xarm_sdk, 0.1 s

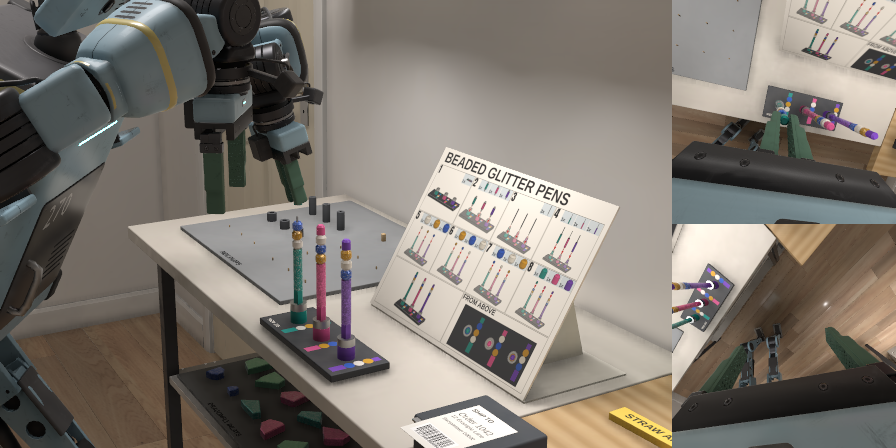R 424 -288 1134, 0 0 -100, 0 -100 0, 110. L 453 68 1030, 23 15 -96, 58 -82 1, 12. Base. Camera 688 -1443 1454, -11 95 -30, 99 11 0
right.set_servo_cartesian([424.3, -288.3, 1133.5, -179.9, -0.1, 0.0])
right.set_gripper_position(850)
left.set_servo_cartesian([453.0, 67.6, 1029.9, 179.5, -15.9, 35.4])
left.set_gripper_position(92)
base.move(0.0, 0.0, 0.0)

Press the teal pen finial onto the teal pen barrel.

right.set_servo_cartesian([424.4, -288.4, 1133.5, -179.8, -0.1, 0.0])
left.set_servo_cartesian([452.0, 67.5, 1015.9, 179.5, -15.9, 35.4])
left.set_gripper_position(0)
